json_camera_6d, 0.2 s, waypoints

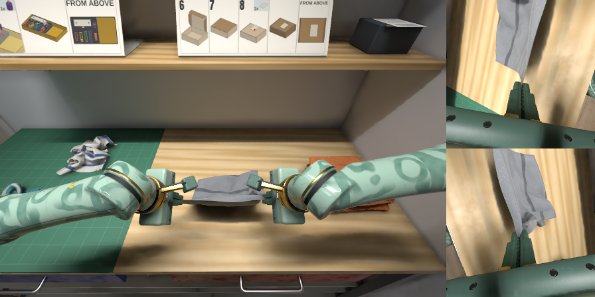R 115 130 489, -19 32 93, 1 -94 33, 2. L -117 133 488, 20 32 92, -1 94 -33, 2. Base. Head 0 43. Camera 1367, 0 -73 -68
{"right": {"position": [0.115, 0.130, 0.489], "rotation": [-0.982, -0.069, -0.178, 0.007, -0.945, 0.328], "gripper": 0.002}, "left": {"position": [-0.117, 0.133, 0.488], "rotation": [0.979, -0.062, -0.194, -0.006, 0.944, -0.329], "gripper": 0.002}, "base": [0.000, 0.000, 0.000], "head": [0.001, 0.750]}

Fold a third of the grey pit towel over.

{"right": {"position": [0.115, 0.163, 0.485], "rotation": [-0.979, -0.082, -0.185, 0.003, -0.919, 0.393], "gripper": 0.003}, "left": {"position": [-0.117, 0.166, 0.483], "rotation": [0.979, -0.075, -0.189, -0.006, 0.919, -0.395], "gripper": 0.003}, "base": [0.000, 0.000, 0.000], "head": [0.002, 0.751]}
